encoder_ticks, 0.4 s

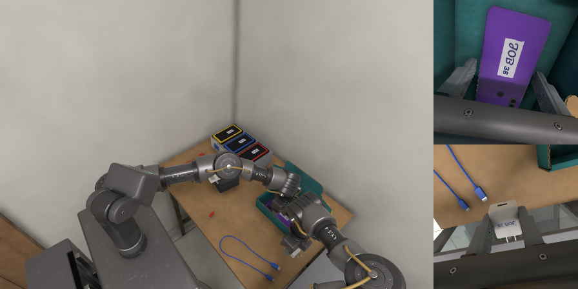R joints 112 24 -113 109 -70 14 82, 499 -176 117, 1 1 -100, 100 3 1, 35. L joints 96 -19 -136 41 -58 38 -109, 631 -15 15, 0 0 -100, -100 -4 0, 80. Torso joints 663. Base. Camera 83 -337 1018, 40 59 -70, 81 -58 -3
3320,2320,761,3293,1251,2206,2984,35,3137,1833,505,2514,1384,2482,811,80,663,0,0,2048

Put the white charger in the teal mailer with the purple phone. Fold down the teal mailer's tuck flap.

3318,2310,763,3263,1251,2227,2970,27,3222,1861,554,2585,1345,2491,824,80,663,0,0,2048
